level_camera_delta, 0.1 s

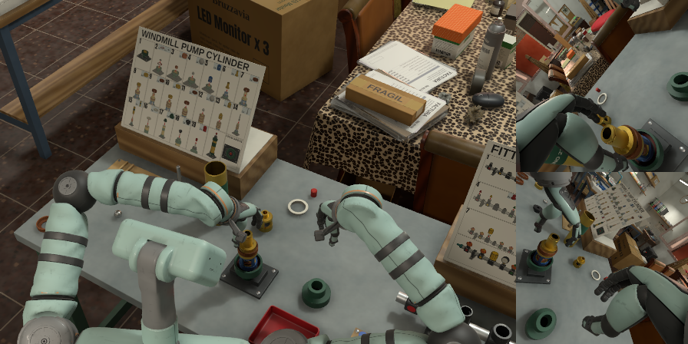R 138 974 823, 0 100 0, -26 0 97, 33, tips 13 17 104, 20 62 106, 5 62 105. L -41 1046 887, 0 100 0, -59 0 -81, 61, tips 13 -2 104, 20 -76 105, 5 -77 105. Base. Camera 1214, -1 69 72, 100 1 0

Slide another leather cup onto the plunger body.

R500500500500500500501t500500500 L497482501500500500501t500500500i500499500m500500500 B500500500
